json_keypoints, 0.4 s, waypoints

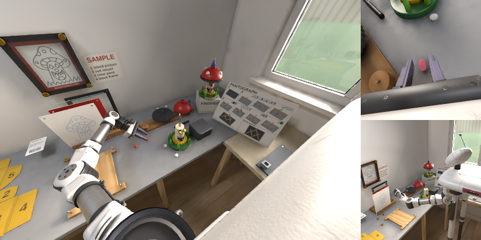R 801 -109 799, -37 -60 -71, -85 52 0, 32. Base. Head -31 43. Camera 241 -43 1415, 63 -38 -68, -52 -85 0
{"arm": {"points": [845.4, -37.0, 884.6, 823.3, -122.7, 799.5, 779.1, -95.4, 799.4]}, "base": [0.0, 0.0, 0.000], "head": [-0.547, 0.745]}

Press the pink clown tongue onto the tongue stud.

{"arm": {"points": [844.5, -38.7, 862.4, 821.6, -124.2, 777.3, 777.7, -96.6, 777.2]}, "base": [0.1, 0.0, 0.000], "head": [-0.546, 0.745]}
